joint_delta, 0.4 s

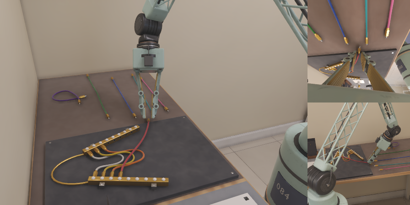R joints 55 37 114 31 54 28, 479 -399 45, 16 50 -85, -95 30 0, 20. Torso joints 7. Base. Camera 751 384 547, -31 -82 -48, -94 34 2

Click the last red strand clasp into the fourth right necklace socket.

R503511503510491486500 B500500500
